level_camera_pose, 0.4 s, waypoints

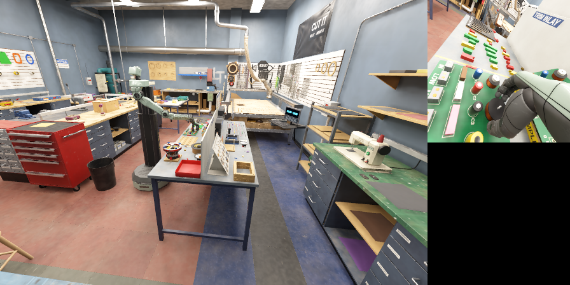R -258 821 2463, -1 100 1, 59 -1 81, 60, tips 19 17 149, 31 95 150, 8 96 150, -13 51 70. Base. Camera 1710, 1 38 93, 100 -3 0
R436705866499600501559499581060t500500500i500500500m500500500r500500500 B500500500

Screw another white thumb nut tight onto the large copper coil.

R436702866499600501559499581062t500498500i500501500m501500500r500497509
